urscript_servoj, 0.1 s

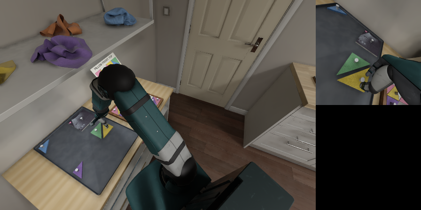R joints -17 37 108 11 0, 563 169 53, -23 -7 -97, 93 28 -24, 12, tips 15 28 125, 15 66 125, 6 44 74. Torso joints 641. Base. Camera 4 129 769, 54 -37 -76, -56 -83 0
servoj([-0.2961, 0.6516, 1.8829, 0.1990, -0.0005])
rq_move(224)
set_thumb([0.015, 0.028, 0.125])
set_index([0.015, 0.066, 0.125])
set_middle([0.006, 0.044, 0.074])
set_torso([0.641])
set_base([0.000, 0.000, 0.0000])

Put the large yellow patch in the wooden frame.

servoj([-0.2964, 0.6691, 1.8808, 0.1835, 0.0000])
set_thumb([0.015, 0.029, 0.125])
set_base([0.000, 0.000, 0.0003])
